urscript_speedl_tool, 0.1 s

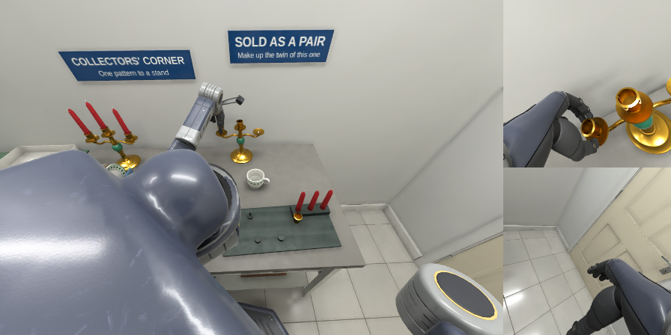R 495 472 -151, 0 100 0, 82 0 57, 96, tips 15 -12 123, 21 106 124, 4 106 125, -13 107 122, -28 104 102. L -142 480 714, 0 100 0, 17 0 -99, 32, tips 14 -23 125, 24 -69 125, 7 -71 125, -10 -41 59, -22 -41 53. Base. Head 55 46. Camera 664, 0 72 69, 100 0 0

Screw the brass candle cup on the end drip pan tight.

speedl(in_tool([0.000, 0.000, 0.000, 0.00, 0.00, 0.00]), a=5) # right
rq_move(0) # right
set_thumb([0.000, 0.000, 0.000]) # right
set_index([0.000, 0.000, 0.000]) # right
set_middle([0.000, 0.000, 0.000]) # right
set_ring([0.000, 0.000, 0.000]) # right
set_little([0.000, 0.000, 0.000]) # right
speedl(in_tool([-0.004, -0.003, 0.001, 0.01, 0.00, -1.87]), a=5) # left
rq_move(168) # left
set_thumb([0.000, 0.000, 0.000]) # left
set_index([0.000, 0.000, 0.000]) # left
set_middle([0.000, 0.000, 0.000]) # left
set_ring([0.001, 0.014, 0.016]) # left
set_little([-0.001, -0.007, 0.012]) # left
set_base([0.000, 0.000, 0.00])
set_head([0.00, 0.00])
